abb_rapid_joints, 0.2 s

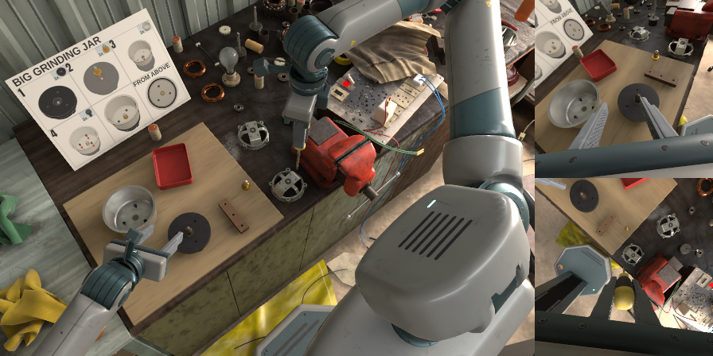R joints 115 47 -96 130 -68 89 -128, 436 -202 329, -1 -1 -100, 49 -87 0, 29. L joints 64 59 -83 128 -123 43 17, 546 136 127, 38 -59 -71, -84 -54 -1, 64. Torso joints 698. Base. Camera 109 201 1080, 35 -33 -88, -68 -73 0
T_ROB_R: MoveAbsJ [115.0,46.9,-95.8,130.0,-68.4,89.2,-127.6], vmax, fine, tool0;
T_ROB_R: g_MoveTo 29.0;
T_ROB_L: MoveAbsJ [64.2,58.9,-83.4,128.1,-122.9,42.8,17.3], vmax, fine, tool0;
T_ROB_L: g_MoveTo 64.1;
Set_torso [698.1];
Set_base [0.0,0.0,0.0];

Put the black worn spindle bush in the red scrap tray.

T_ROB_R: MoveAbsJ [115.0,47.0,-95.8,130.1,-68.5,89.2,-127.5], vmax, fine, tool0;
T_ROB_R: g_MoveTo 0.0;
T_ROB_L: MoveAbsJ [67.0,55.8,-84.4,131.2,-121.5,49.8,19.9], vmax, fine, tool0;
T_ROB_L: g_MoveTo 45.3;
Set_base [0.1,-0.1,0.0];
